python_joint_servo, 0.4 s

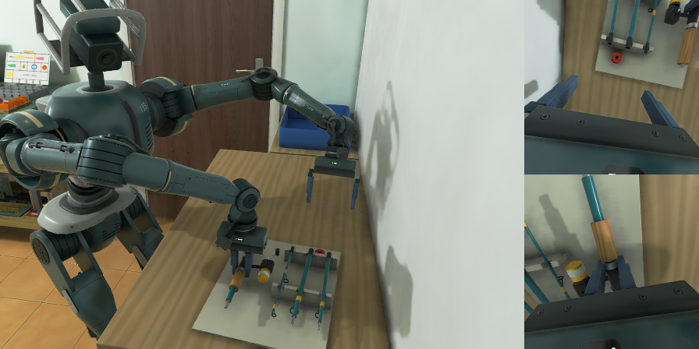R joints 104 8 -123 79 -69 64 135, 495 -24 52, 0 -1 -100, -95 -30 1, 21. L joints 108 40 -125 64 -44 64 115, 600 261 142, 12 -40 -91, -96 -27 -1, 110. Torso joints 332. Base. Camera 932 -688 699, -45 78 -44, 86 51 3
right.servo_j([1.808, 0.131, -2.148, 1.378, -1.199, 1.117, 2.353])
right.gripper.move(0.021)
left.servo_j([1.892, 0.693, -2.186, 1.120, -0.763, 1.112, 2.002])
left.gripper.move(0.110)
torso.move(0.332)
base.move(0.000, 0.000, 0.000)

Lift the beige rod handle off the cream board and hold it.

right.servo_j([1.860, 0.148, -2.117, 1.398, -1.169, 1.163, 2.348])
right.gripper.move(0.000)
left.servo_j([1.892, 0.694, -2.186, 1.122, -0.763, 1.111, 2.002])
